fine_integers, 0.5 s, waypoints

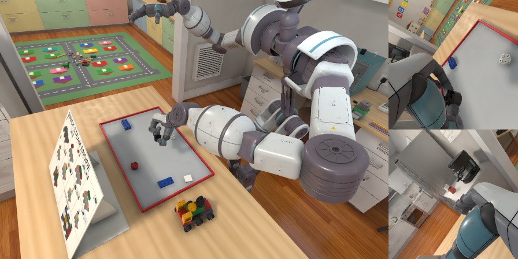R 628 -411 456, 53 81 -25, 82 -57 -9, 119, tips 21 -14 152, 30 130 154, 6 130 155. L 669 100 122, 35 6 -93, -29 95 -5, 12, tips 24 -34 133, 27 -80 135, 9 -54 81. Base. Camera 766 741 783, -29 -68 -67, -95 30 10
62840,-41139,45585,-18720,-9045,-13880,11900,2131,-1359,15191,2994,12959,15360,576,13027,15451,66854,10040,12208,-4260,27405,84,1187,2437,-3436,13299,2666,-7953,13515,887,-5373,8080,0,0,0

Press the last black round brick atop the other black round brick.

62798,-41110,45621,-18742,-9061,-13879,11900,2125,-1353,15192,2996,12954,15362,572,13023,15453,62329,24133,12467,-1171,27788,-376,0,2616,-4933,12664,2939,-6249,12766,886,-5542,7814,-44,-7,4
